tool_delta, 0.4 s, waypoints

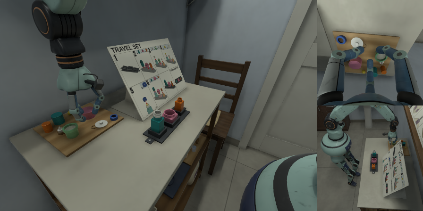R -228 253 382, -1 100 1, -85 0 -53, 34, tips 0 -25 147, 22 13 147, -22 12 147. Base. Camera 1144, 1 50 86, 100 -1 0

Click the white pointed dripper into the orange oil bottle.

R448589531500500512500t500500500i500499500m500500500
